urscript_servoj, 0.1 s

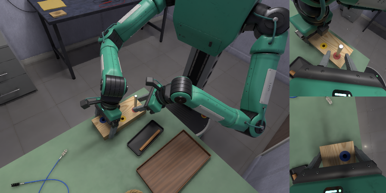R joints 61 14 -63 77 -138 91 61, 719 -58 18, 31 -5 -95, -16 -99 -1, 100. L joints 37 23 -41 111 -124 76 -12, 571 -1 78, 27 -65 -71, -93 -38 0, 48. Torso joints 585. Camera 890 259 617, -52 -38 -76, -65 76 7
servoj([1.0633, 0.2486, -1.0969, 1.3503, -2.4167, 1.5943, 1.0654]) # right
rq_move(24) # right
servoj([0.6515, 0.3997, -0.7222, 1.9347, -2.1620, 1.3195, -0.2115]) # left
rq_move(143) # left
set_torso([0.585])

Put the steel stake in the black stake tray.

servoj([1.0635, 0.2478, -1.0970, 1.3491, -2.4162, 1.5948, 1.0651]) # right
rq_move(47) # right
servoj([0.6476, 0.3927, -0.7300, 1.9259, -2.1730, 1.3103, -0.2136]) # left
